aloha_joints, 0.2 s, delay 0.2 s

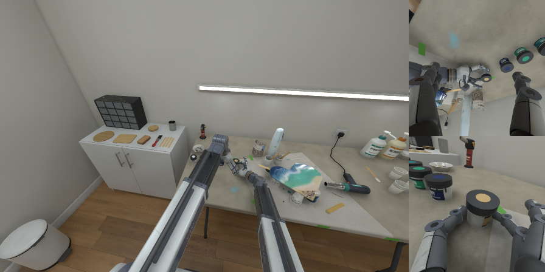R joints 5 67 208 94 -39 -29, 821 -88 23, 79 55 -26, 60 -77 19, 70, tips 0 -26 148, 12 88 138, -12 34 146. L joints -14 98 132 7 -79 -117, 651 -14 181, 29 -20 -94, 65 76 4, 126, tips 0 76 145, 12 -74 147, -12 -74 146. Torso joints 579. Camera 48 16 807, 81 15 -57, 18 -98 0
[-0.251, 1.719, 0.132, 0.121, -1.384, -2.038, 1.00, 0.000, 0.076, 0.145, 0.012, -0.074, 0.147, -0.012, -0.074, 0.146, 0.091, 1.176, 0.208, 1.645, -0.675, -0.505, 0.55, 0.000, -0.026, 0.148, 0.012, 0.088, 0.138, -0.012, 0.034, 0.146, 0.579]

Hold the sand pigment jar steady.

[-0.251, 1.719, 0.132, 0.121, -1.383, -2.038, 1.00, 0.000, 0.076, 0.145, 0.012, -0.073, 0.147, -0.012, -0.074, 0.146, 0.110, 1.192, 0.189, 1.556, -0.681, -0.432, 0.84, 0.000, -0.061, 0.145, 0.012, 0.077, 0.145, -0.012, 0.058, 0.146, 0.579]
